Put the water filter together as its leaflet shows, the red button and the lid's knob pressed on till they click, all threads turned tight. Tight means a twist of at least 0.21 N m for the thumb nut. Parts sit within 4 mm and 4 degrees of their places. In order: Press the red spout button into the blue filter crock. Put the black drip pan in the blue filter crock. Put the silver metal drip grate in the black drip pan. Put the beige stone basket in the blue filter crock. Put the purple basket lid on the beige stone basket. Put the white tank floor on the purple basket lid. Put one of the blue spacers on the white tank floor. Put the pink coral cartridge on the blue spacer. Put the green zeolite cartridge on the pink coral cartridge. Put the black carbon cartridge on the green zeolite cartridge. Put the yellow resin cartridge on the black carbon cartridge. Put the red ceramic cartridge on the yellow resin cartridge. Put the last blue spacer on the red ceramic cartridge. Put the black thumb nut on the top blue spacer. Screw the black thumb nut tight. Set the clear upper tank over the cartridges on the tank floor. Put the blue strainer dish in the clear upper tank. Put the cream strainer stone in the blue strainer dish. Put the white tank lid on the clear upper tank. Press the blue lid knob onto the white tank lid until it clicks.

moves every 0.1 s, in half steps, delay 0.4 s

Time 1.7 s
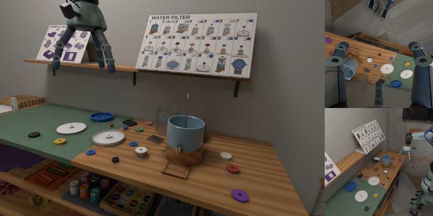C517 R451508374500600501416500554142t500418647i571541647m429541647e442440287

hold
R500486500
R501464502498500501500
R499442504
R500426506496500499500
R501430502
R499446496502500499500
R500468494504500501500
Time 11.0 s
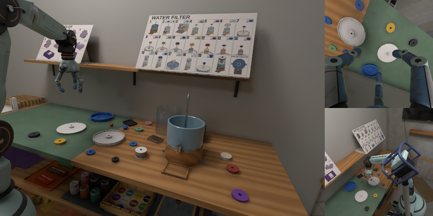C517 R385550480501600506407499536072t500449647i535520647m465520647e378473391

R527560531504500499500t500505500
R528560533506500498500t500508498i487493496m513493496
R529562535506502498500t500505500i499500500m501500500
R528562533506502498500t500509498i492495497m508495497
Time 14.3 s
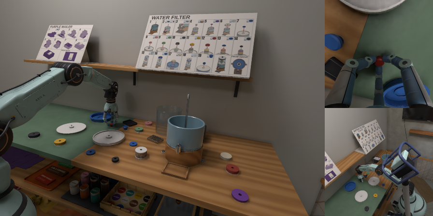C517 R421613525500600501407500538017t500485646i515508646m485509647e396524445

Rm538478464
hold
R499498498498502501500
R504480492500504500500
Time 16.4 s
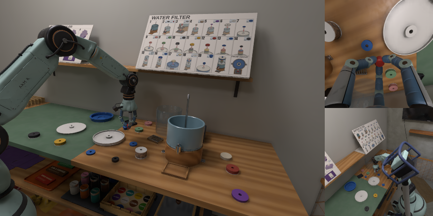C517 R462592471501600503469497595016t500486645i515509646m486509646e408491413

R563474417498532501500
R562476420498528501500
R562476420498526501500
R562476420497526499500
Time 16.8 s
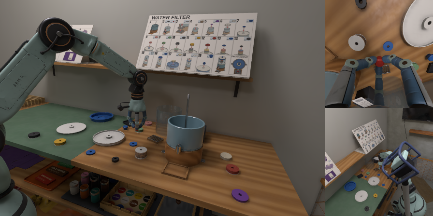C517 R476586453501600503494497600016t500486645i514509646m486509646e411488405

R565476423497524499500
R570474426498522501500
R577472434498520501500
R582474443498518501500
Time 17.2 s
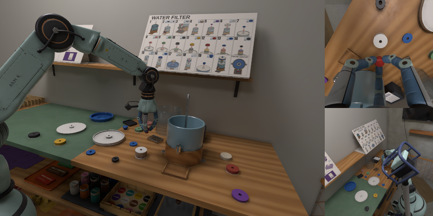C517 R490580435501600502515497599016t500486645i514509646m486509646e416488398

R588476455498512501500
R586482469498508501500
R568498483
R544512493497502499500
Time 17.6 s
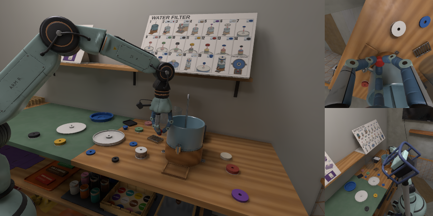C517 R507574420500600501531499595016t500486645i514509646m486509646e426492394

R521512499
R505504503
R501500502
hold
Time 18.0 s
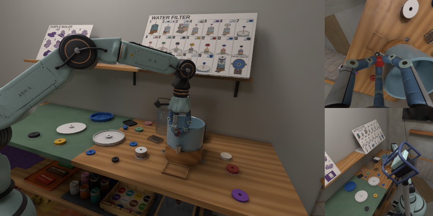C517 R522573415499600500535500594016t500486645i514509646m486509646e438504392

hold
hold
R501518496503500501500
R501536491t500530480m538478463
R502536493503500501500
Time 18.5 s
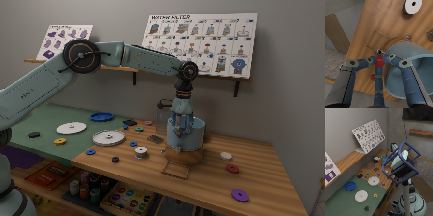C517 R522574415500600500535500594016t500486645i514509646m486509646e439504392

R501522497
R499516498
R500512500
R500512500
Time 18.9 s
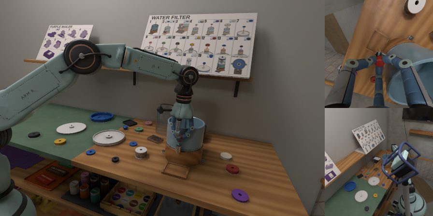C517 R523579414499600501535499594016t500486645i514509646m486509646e440505392

hold
hold
hold
hold
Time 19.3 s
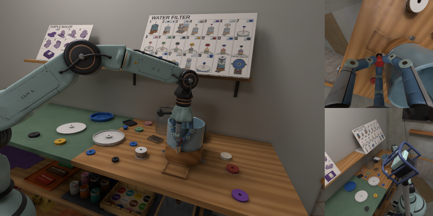C517 R523581414500600502535499594016t500486645i514509646m486509646e440505392

R500508500
R498506501
R500506500
R503504501
R502502499
hold
R499500498
hold
R501504497
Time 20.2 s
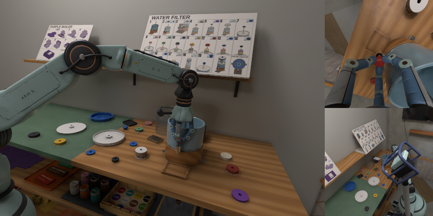C517 R523580414499600502535499594016t500486645i515509646m486509646e440505392

hold
R502506499
R500506500
R497504499
R497502499
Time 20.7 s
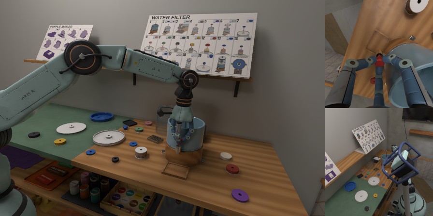C517 R523580413499600502535499594016t500486645i515509646m486509646e440505392

R498504501
R497502503
R497500505
hold
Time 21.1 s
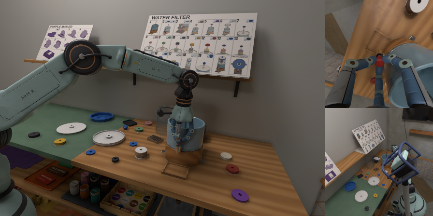C517 R523580413499600502535499594016t500486645i514509646m486509646e440505392

R501498502
R503498503
R503502503
R501506502
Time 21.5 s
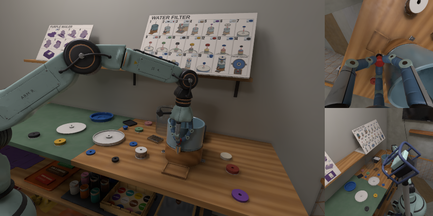C517 R522581414499600502535499594016t500486645i514509646m486508646e440505392

R500508500
hold
hold
R502504499
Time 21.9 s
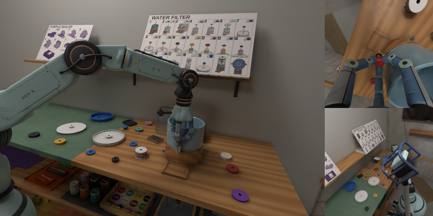C517 R523580414499600502535499594016t500486645i515509646m486509646e440505392

R504504499
R504504499
R505502496
hold
R501502497
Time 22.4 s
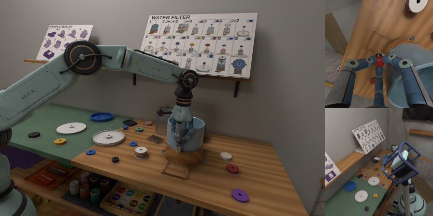C517 R523580414499600502535499594016t500486645i515509646m486509646e440506392

R499500496
hold
R501504497
R500506500t500529481i461478463m538478463
